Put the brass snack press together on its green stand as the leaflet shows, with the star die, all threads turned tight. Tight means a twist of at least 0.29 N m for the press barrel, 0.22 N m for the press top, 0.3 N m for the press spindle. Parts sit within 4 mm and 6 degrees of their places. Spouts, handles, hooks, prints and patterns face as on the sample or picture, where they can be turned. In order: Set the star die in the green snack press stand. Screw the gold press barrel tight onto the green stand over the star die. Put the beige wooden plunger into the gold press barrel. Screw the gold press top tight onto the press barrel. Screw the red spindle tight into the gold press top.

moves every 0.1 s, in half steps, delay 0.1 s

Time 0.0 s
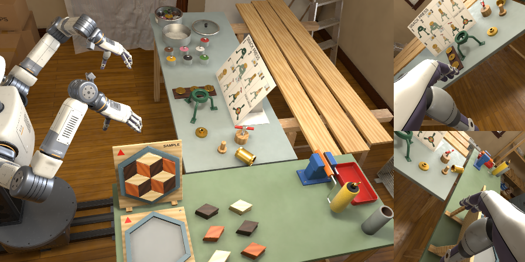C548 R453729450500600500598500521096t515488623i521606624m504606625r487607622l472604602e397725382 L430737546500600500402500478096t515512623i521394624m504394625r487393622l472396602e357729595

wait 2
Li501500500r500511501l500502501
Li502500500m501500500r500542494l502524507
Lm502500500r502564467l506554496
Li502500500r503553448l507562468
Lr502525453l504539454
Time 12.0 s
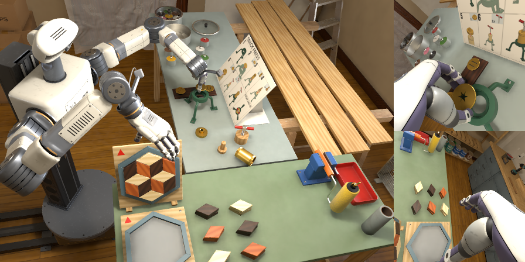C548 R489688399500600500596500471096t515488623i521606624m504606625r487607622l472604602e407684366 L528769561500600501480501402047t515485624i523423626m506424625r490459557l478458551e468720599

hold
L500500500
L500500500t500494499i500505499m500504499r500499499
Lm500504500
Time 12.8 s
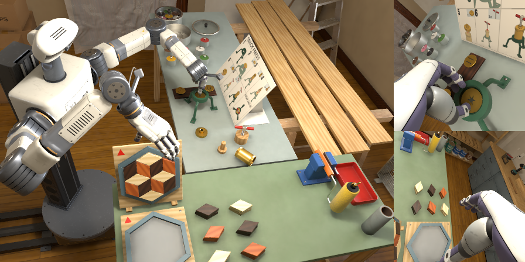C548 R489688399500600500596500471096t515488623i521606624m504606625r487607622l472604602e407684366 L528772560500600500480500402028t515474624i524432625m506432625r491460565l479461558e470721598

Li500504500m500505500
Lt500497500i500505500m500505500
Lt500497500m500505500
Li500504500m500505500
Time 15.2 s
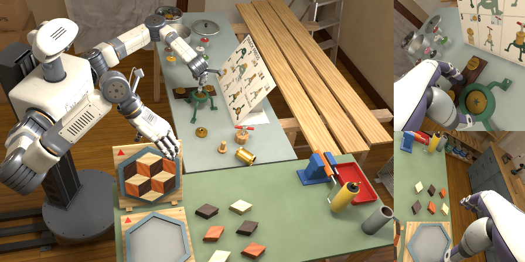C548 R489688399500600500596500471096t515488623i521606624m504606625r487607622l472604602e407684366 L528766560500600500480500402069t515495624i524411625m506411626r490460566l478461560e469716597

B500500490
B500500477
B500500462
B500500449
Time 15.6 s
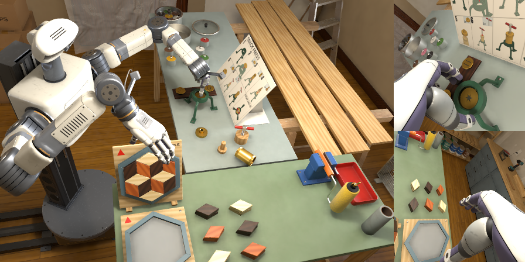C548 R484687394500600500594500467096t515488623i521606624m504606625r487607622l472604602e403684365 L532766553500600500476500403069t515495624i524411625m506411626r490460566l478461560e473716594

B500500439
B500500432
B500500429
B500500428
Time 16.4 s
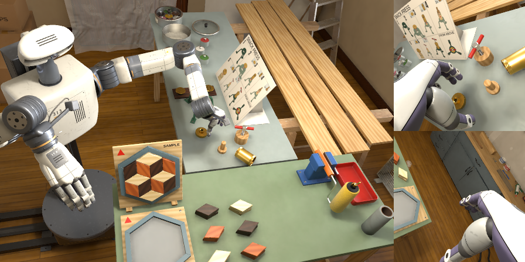C548 R438688359500600500574500433096t515488623i521606624m504606625r487607622l472604602e353684364 L543766487500600500440500420069t515495624i524411625m506411626r490460566l478461560e505716549

B500500470
B500500485
hold
hold
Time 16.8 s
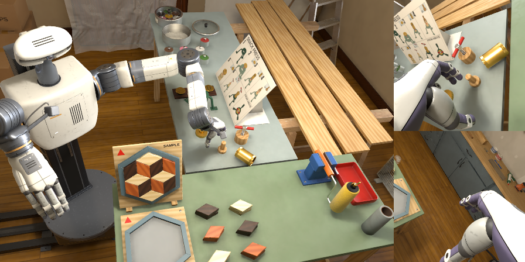C548 R428688355500600500569500428096t515488623i521606624m504606625r487607622l472604602e341684367 L542765474500600500434500425069t515495624i524411625m506411626r490460566l478461560e510716537

hold
hold
hold
L532502500502500504500e501488488
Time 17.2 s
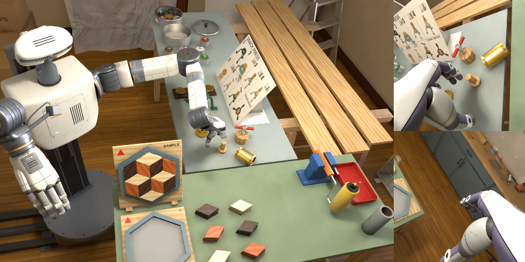C548 R429688355500600500569500428096t515488623i521606624m504606625r487607622l472604602e342684367 L543766475500600500435500424069t515495624i524411625m506411626r490460566l478461560e510716537

L567506502505498506500e502482475
L591510501509498508500e507488458
L598512502508498510500e509496448
L600516503508498510500
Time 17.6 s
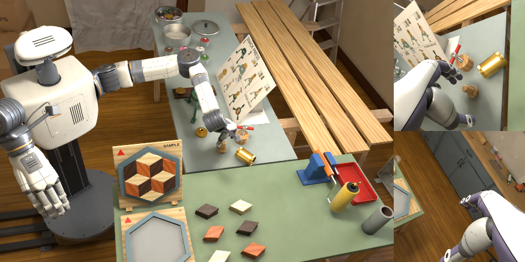C548 R429687355500600500569500428096t515488623i521606624m504606625r487607622l472604602e342684367 L556767475495600504435500424069t515495624i524411625m506411626r490460566l478461560e510713532

L599520504509498508500
L596524505509500508500
L591528504509500508500
L574532505508498506500
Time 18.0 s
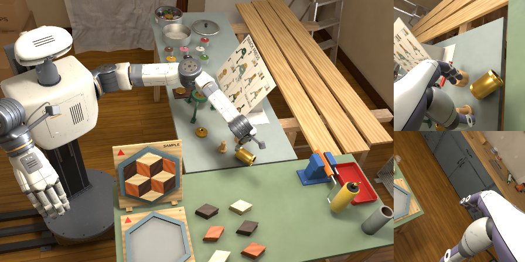C548 R429687355500600500569500428096t515488623i521606624m504606625r487607622l472604602e342684367 L577771477487599509436499423069t515495624i524411625m506411626r490460566l478461560e512715518

L555536504507498505500
L545538504505500503500
L534542506507500505500
L516550508507500505500
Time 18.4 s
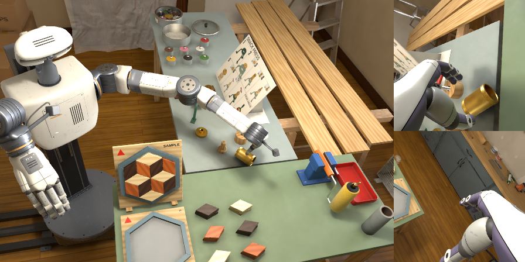C548 R429688355500600500569500428096t515488623i521606624m504606625r487607622l472604602e342684367 L588778478482597514437499422069t515495624i524411625m506411626r490460566l478461560e511723500

L503548507505500503500
L499528504
hold
hold
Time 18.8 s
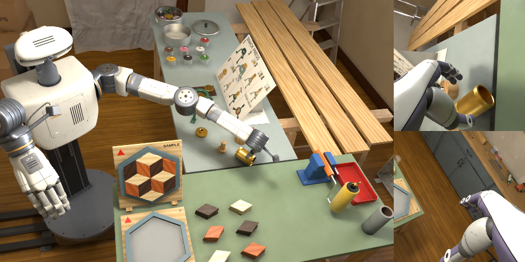C548 R429688355500600500569500428096t515488623i521606624m504606625r487607622l472604602e342684367 L589786479480597516437500422069t515495624i524411625m506411626r490460566l478461560e510730492

hold
L496522502
L491546506
L489556509
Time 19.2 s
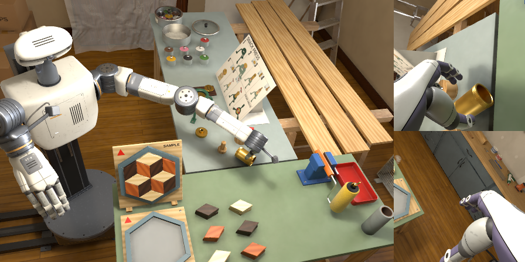C548 R428688355500600500569500428096t515488623i521606624m504606625r487607622l472604602e342684367 L588788479480597516437500422069t515495624i524411625m506411626r490460566l478461560e510730493

L490550508
L491538506
L493528503t500494500i500506500m500505500
L498514503
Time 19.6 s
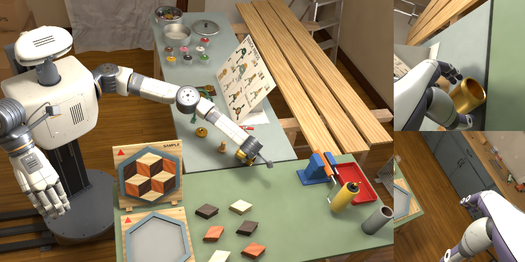C548 R429688355500600500569500428096t515488623i521606624m504606625r487607622l472604602e342684367 L586798481480597517437500422069t515495624i524411625m506411626r490460566l478461560e511734498

L499506502m500505500
Lt500496500i500505500m500505500
Lt500496500i500505500m500505500
Lt500496500i500505500m500505500
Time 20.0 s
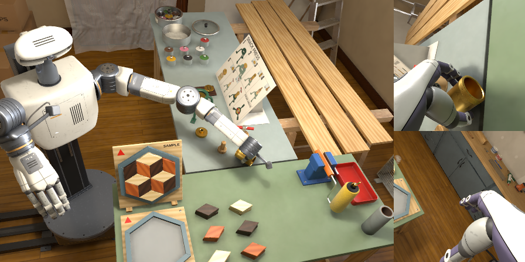C548 R429688355500600500569500428096t515488623i521606624m504606625r487607622l472604602e342684367 L586799481480597516437500422056t515489624i524418625m506418626r490460566l478461560e511735499

Lt500496500i500505500m500505500
Lt500501500i500500501m500506500
Lt500494500i500502500m500503499
Lt501481497i499508499m500507498r500500498l501500498
Lt502468493i499515497m500512496r500500497
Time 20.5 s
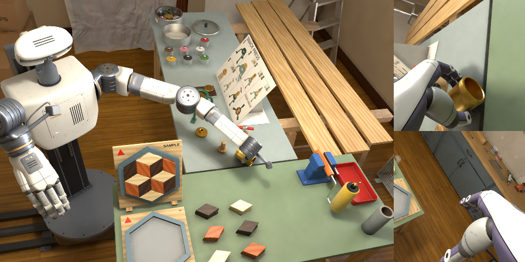C548 R429688355500600500569500428096t515488623i521606624m504606625r487607622l472604602e342684367 L586799481480597516437500422051t515488625i524421626m506422626r490460566l478461560e511735499

L500496500499502502500t502466492i499515497m500515496l501500497
L499472504494506505500t502466491i498518496m500518495r500500497
L499446509486512507500r500500497l501500498
L493426514479518510500l501500498e510444584
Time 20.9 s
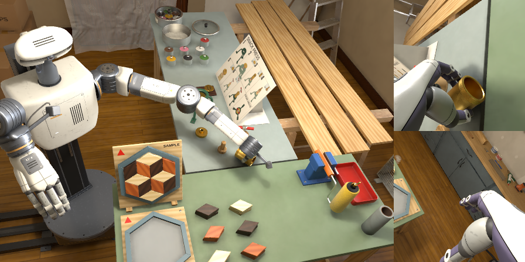C548 R429688355500600500569500428096t515488623i521606624m504606625r487607622l472604602e342684367 L586798481478596515436498423047t515485624i524423625m507423625r490460563l479461557e512733501

L487420523475522512500t502466491r500500497l500500498e504446597
L481426531472524512500e500458604
L477434537470524511500r500499497l500500498e491468610
L475440541470524511500
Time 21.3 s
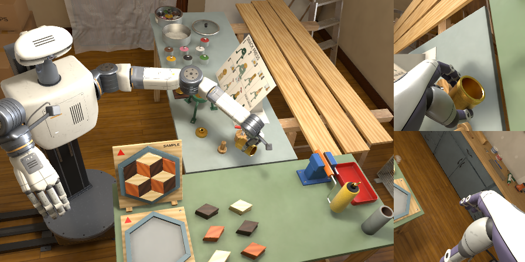C548 R429688355500600500569500428096t515488623i521606624m504606625r487607622l472604602e341684367 L583783485472596502426480436047t515485625i524423625m507423626r490460560l479461554e513723521

L471446546470524511500i499517497r500499498l501499498
L467448548470522509500
L465454551468522507500
L464458556468522507500r500499499l500499499
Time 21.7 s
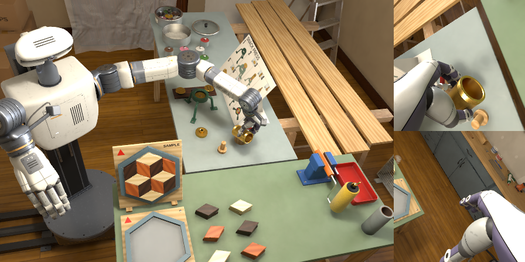C548 R429688355500600500569500428096t515488623i521606624m504606625r487607622l472604602e342684367 L577772494465593487418463456047t515485625i524423625m507423626r490459558l479460552e509721542

L463462557468522507500
L462466556468522505500
L461468558466522504500t504466491r500499499l500499499
L461470561467520502500
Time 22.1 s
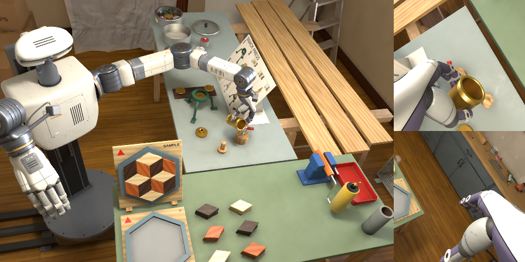C548 R429688355500600500569500428096t515488623i521606624m504606625r487607622l472604602e342684367 L569765505458586472415452479047t514485624i524423625m507423626r490458557l478459551e501724561

L461474561467520502500
L459478560467520502500
L459480560466518501500
L458480561464518500500
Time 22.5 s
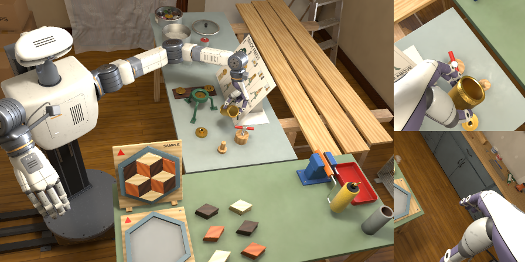C548 R429688355500600500569500428096t515488623i521606624m504606625r487607622l472604602e342684367 L561759517452577459414449505047t515485625i524423625m507423626r490458556l478458551e490729574

L458482561465516498500
L457486563465516498500
L457488563465516498500e455532530
L457492563463516497500e459534525
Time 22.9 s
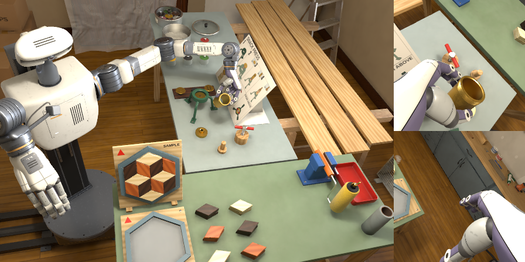C548 R429688355500600500569500428096t515488623i521606624m504606625r487607622l472604602e342684367 L552756530447566447415454528047t514485624i524423625m507423626r490458556l478458551e480735584

L458494561463514497500t506466491r499499500e462534520
L457498563465512495500
L457498563463512494500
L457504563463510494500
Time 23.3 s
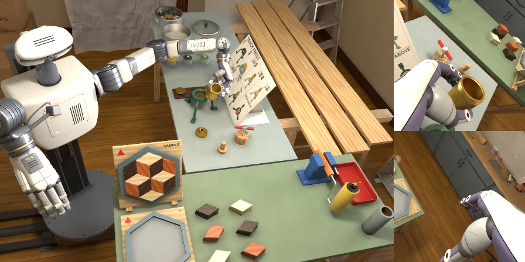C548 R429688355500600500569500428096t515488623i521606624m504606625r487607622l472604602e342684367 L542754542443552437418467547047t515485625i524423625m507423626r490457556l478458551e471742589

L458508561463510494500
L458516558464510492500
L461526553464508492500
L474534535470506494500
